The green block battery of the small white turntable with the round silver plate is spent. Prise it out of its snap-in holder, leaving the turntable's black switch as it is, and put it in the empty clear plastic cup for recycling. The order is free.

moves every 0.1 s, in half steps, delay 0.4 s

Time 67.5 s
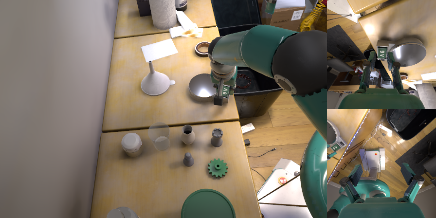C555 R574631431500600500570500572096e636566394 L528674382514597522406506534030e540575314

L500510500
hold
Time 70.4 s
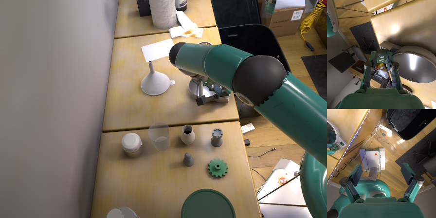C555 R574631431500600500570500572096e636566394 L527672382555583507419551530025e530593323

L500492497501500501500
L496476493497506509500
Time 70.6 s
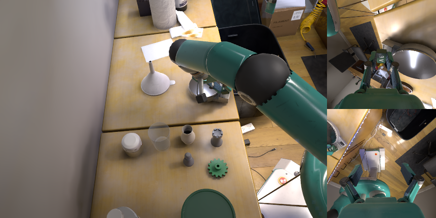C555 R574631431500600500570500572096e636566394 L527671382556583507420551530025e530593323

L489456489495514517500
L477442480490520524500
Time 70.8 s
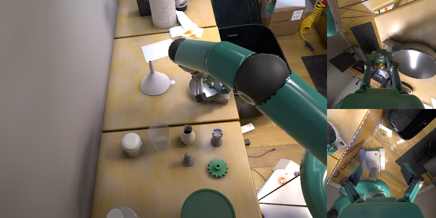C555 R574631431500600500570500572096e636566394 L526671382556583507420552530025e530593323

L466438472488524527500
L453446462489524528500
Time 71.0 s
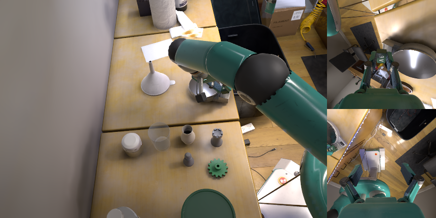C555 R574631431500600500570500572096e636566394 L526670382555583507419551530025e531592323

L447456457489524528500
L443464453489524528500
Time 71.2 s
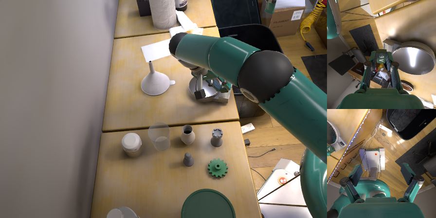C555 R574631431500600500570500572096e636566394 L525665381549587501418546534025e533589323

L440470453489526528500
L437478450488526527500
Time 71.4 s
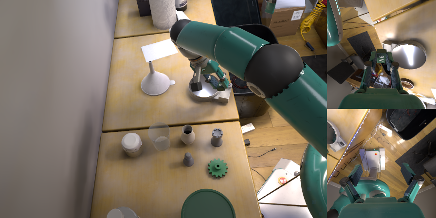C555 R574631431500600500570500572096e636566394 L520659378540592493417539539025e535586322

L436484448486524528500
L436488448488524530500
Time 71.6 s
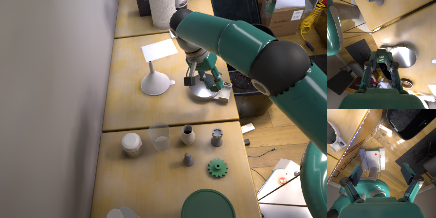C555 R574631431500600500570500572096e636566394 L514655373529595487417532545025e536584320

L434492450489524528500
L434494450489524528500
